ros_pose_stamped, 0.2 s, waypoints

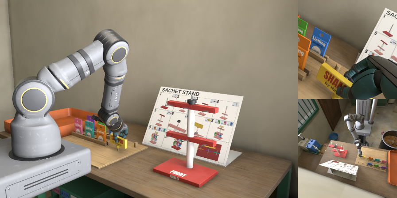R 514 124 61, 16 37 -91, 98 -1 17, 7, tips 13 29 104, 17 50 105, 3 48 106. Base. Camera -361 -738 481, 77 61 -19, 62 -78 1
pose: {position: {x: 0.5141, y: 0.1241, z: 0.0609}, orientation: {x: -0.682, y: -0.701, z: -0.194, w: 0.072}}
gripper: {position: 0.0070}
thumb: {thumb_x: 0.0133, thumb_y: 0.0293, thumb_z: 0.1043}
index: {index_x: 0.0172, index_y: 0.0501, index_z: 0.1050}
middle: {middle_x: 0.0029, middle_y: 0.0478, middle_z: 0.1056}
base: {forward: 0.0000, left: 0.0000, turn_left: 0.000}

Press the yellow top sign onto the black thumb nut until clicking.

pose: {position: {x: 0.5083, y: 0.0950, z: 0.1385}, orientation: {x: -0.683, y: -0.701, z: -0.194, w: 0.073}}
gripper: {position: 0.0000}
thumb: {thumb_x: 0.0142, thumb_y: 0.0428, thumb_z: 0.0994}
index: {index_x: 0.0169, index_y: 0.0425, index_z: 0.1021}
middle: {middle_x: 0.0036, middle_y: 0.0418, middle_z: 0.1026}
base: {forward: 0.0000, left: -0.0008, turn_left: -0.001}
